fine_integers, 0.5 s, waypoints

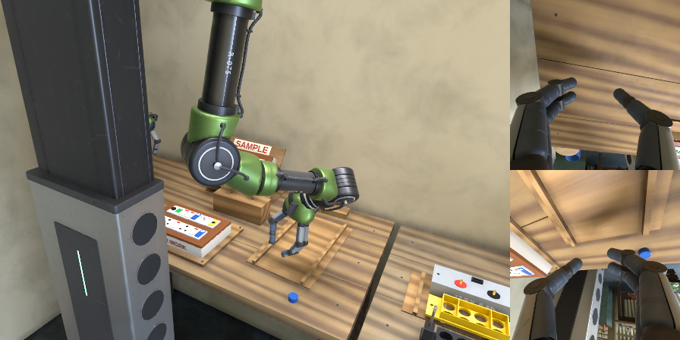R 225 -248 88, -29 27 -92, -26 -95 -19, 36, tips 0 -27 146, 12 26 146, -12 26 146. L 471 470 123, 0 0 -100, 9 -100 0, 54, tips 0 36 146, 12 -34 147, -12 -35 147. Base. Camera -527 -574 676, 80 44 -41, 49 -87 3
22507,-24840,8825,-28432,3368,4793,3602,0,-2729,14551,1151,2577,14636,-1151,2589,14643,47125,47006,12335,31385,1398,-4,5371,0,3624,14574,1151,-3417,14656,-1151,-3498,14697,0,0,0

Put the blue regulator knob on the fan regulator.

14919,-32431,4807,-29874,9741,57,3654,0,-2682,14519,1152,2552,14627,-1152,2565,14638,47090,47057,12305,31385,1397,-9,5440,0,3641,14564,1151,-3383,14675,-1151,-3507,14694,21,5,0
